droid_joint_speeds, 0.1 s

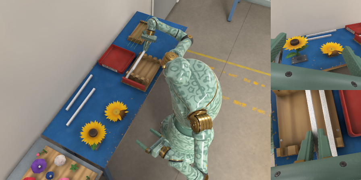R joints -52 35 91 111 -103 120 -114, 205 -536 128, 45 45 -77, 72 -70 1, 10. L joints 31 45 25 136 -96 77 -55, 458 228 313, 51 -86 -7, -83 -47 -31, 110. Torso joints 164. Base. Camera 622 755 1621, -13 -53 -84, -96 29 -4

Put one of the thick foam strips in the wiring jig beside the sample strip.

[-0.02, -0.03, 0.03, 0.01, 0.01, 0.01, -0.03, 0.92, -0.02, 0.00, 0.04, 0.01, 0.02, 0.01, 0.00, 0.00, 0.000, 0.000, 0.000, 0.00]
